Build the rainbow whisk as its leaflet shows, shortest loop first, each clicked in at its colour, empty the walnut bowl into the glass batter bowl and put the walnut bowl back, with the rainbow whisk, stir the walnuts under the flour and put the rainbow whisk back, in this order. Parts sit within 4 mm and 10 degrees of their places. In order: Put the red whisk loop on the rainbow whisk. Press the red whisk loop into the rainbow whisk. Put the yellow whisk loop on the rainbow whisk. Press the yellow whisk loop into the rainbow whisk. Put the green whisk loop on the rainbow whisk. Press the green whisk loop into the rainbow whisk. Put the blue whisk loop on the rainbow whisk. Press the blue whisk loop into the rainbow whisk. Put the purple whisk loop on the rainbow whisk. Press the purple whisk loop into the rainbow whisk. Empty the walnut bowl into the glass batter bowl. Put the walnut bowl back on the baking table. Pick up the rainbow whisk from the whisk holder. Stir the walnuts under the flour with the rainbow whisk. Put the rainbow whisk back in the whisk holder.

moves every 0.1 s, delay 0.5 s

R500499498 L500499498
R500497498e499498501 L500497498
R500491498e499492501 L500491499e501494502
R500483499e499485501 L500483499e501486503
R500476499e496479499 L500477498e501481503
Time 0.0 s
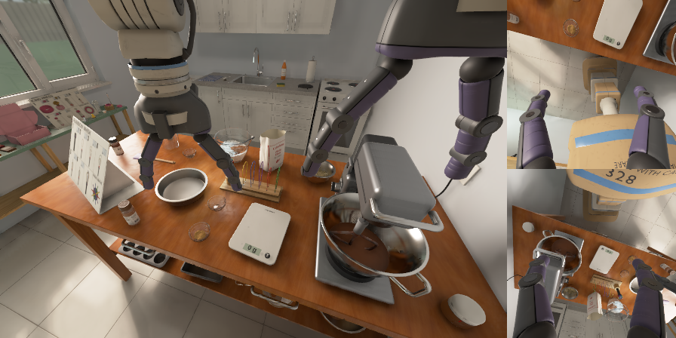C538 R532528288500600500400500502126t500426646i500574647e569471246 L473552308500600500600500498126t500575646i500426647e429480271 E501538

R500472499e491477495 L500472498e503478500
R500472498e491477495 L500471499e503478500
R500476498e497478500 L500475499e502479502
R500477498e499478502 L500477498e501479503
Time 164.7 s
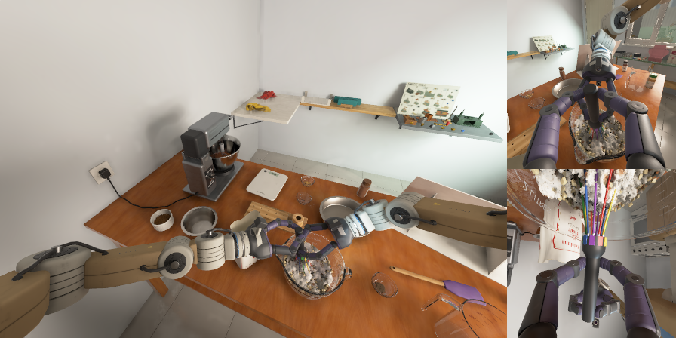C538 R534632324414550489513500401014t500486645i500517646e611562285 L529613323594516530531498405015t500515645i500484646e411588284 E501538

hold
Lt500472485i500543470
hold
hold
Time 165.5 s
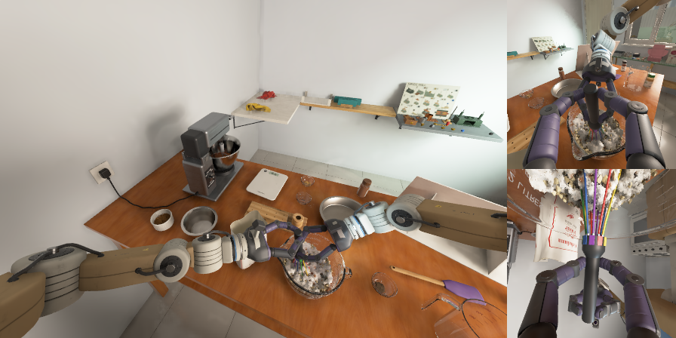C538 R533632323414549489513501401014t500486645i500516646e612562284 L528613322594516530530499405015t500515645i500484646e409588284 E501538

hold
hold
hold
hold
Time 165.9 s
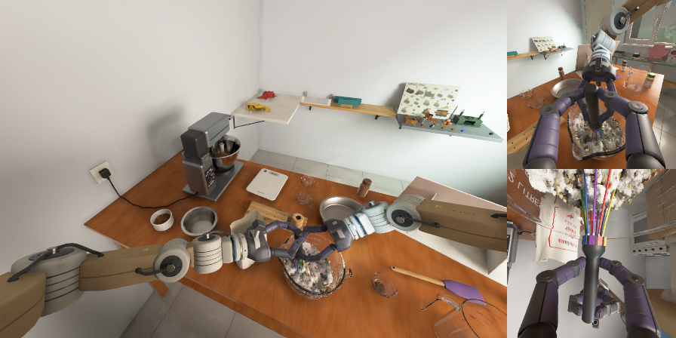C538 R533632323414549489513501401014t500486645i500516646e612562284 L528613322594516530530499405015t500515645i500484646e409588284 E501538

hold
hold
hold
hold
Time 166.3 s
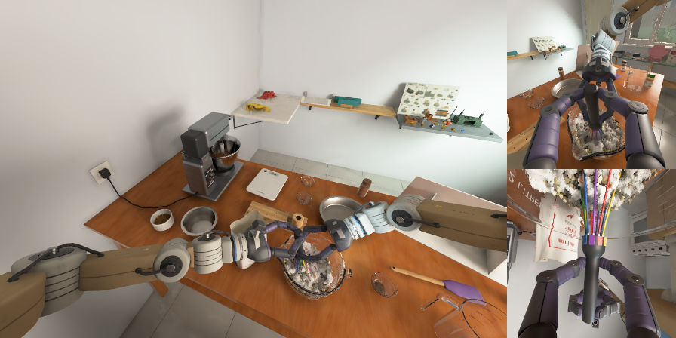C538 R533632323414549489513501401014t500486645i500516646e612562284 L528613322594516530530499405015t500515645i500484646e409588284 E501538

hold
hold
hold
hold
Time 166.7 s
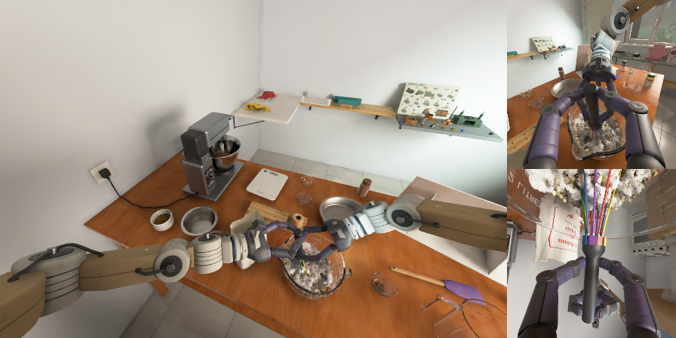C538 R533632323414549489513501401014t500486645i500516646e612562284 L528613322594516530530499405015t500515645i500484646e409588284 E501538

hold
R497498496 L501497496
R500494481 L504494482
R506490466 L510490467
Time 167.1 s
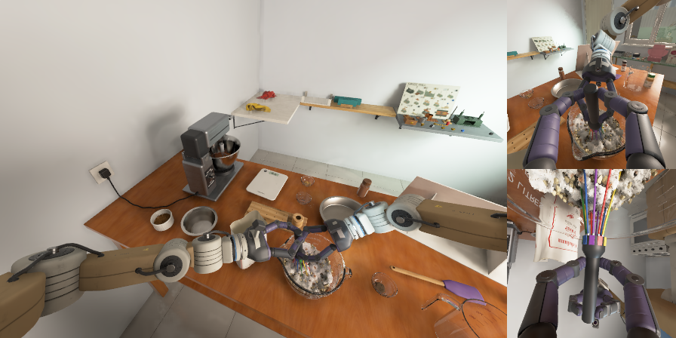C538 R533632323414549489513501401014t500486645i500516646e612562284 L528613322594516530530499405015t500515645i500484646e409588284 E501538

R518488462 L522488464
R531487469 L534487471e528508501
R541489487 L541489489e539502507
R545491504 L544491506e544497510
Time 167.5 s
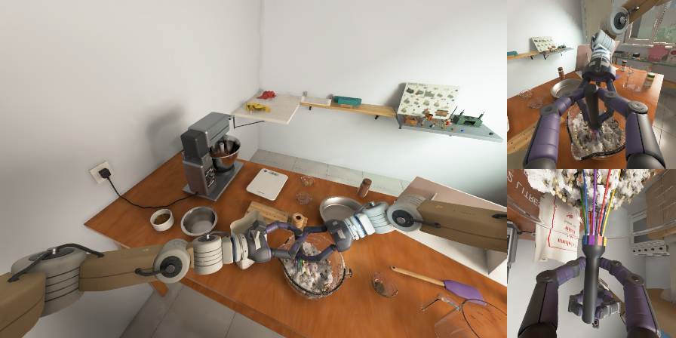C538 R534632322414549489513501401014t500486645i500516646e612562283 L528612321594516530530499405015t500515645i500484646e409589283 E501538

R538496523 L536496525e539492511
R527499537 L523499537e531488512
R508502545 L504503544e516486511
R490505544 L486506542e502488509
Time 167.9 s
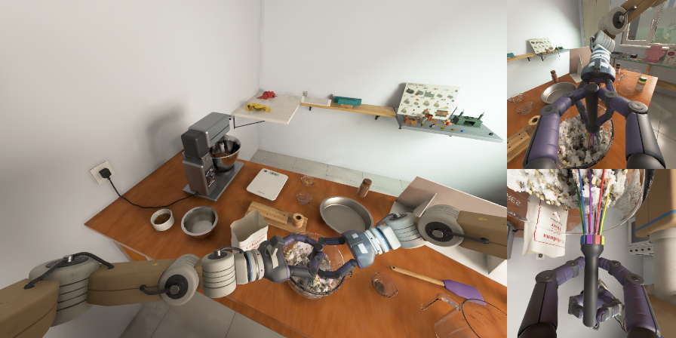C538 R543627310414549489513502401014t500485645i500515645e624558274 L539608309594516530530499405015t500516645i500485646e415592282 E501538

R475508535 L470509532e487493506
R464509524 L461509520e475497502
R458508508 L458508504e467501497
R457507493 L459507489e464504492
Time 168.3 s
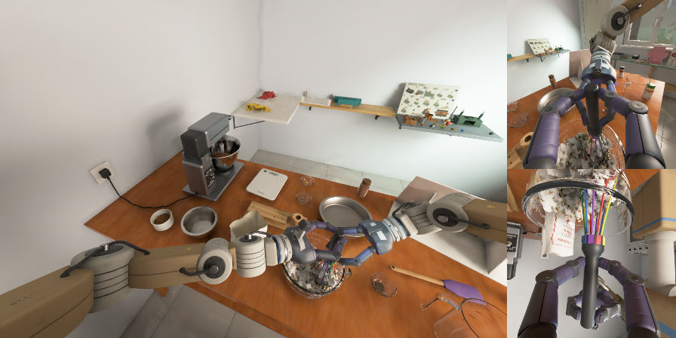C538 R556626321413548488514500401014t500485645i500516646e622555276 L553607320594516530530499405015t500516645i500485646e430590286 E501538

R464505477 L467505474e466506489
R473503466 L479502465e474508487
R488501460 L495500460e487510487
R501499459 L508499460e500511489
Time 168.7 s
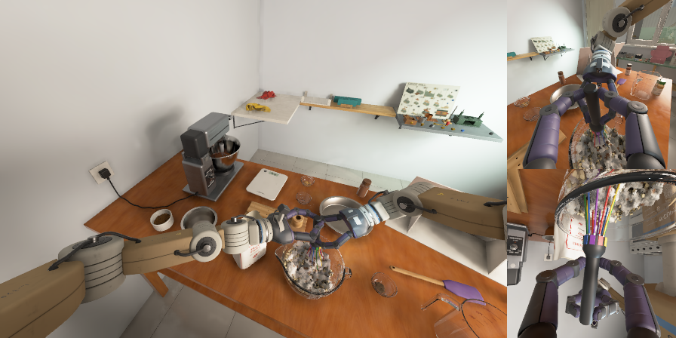C538 R546631332414549487514499401014t500486645i500516645e608560287 L541611333594516530531498405015t500516645i500485646e426587288 E501538

R517498464 L522498466e515511494
R528497474 L531497477e527510498
R536495488 L537495491i500541472e536505503
R539493502i500460474 L538493505e538498508
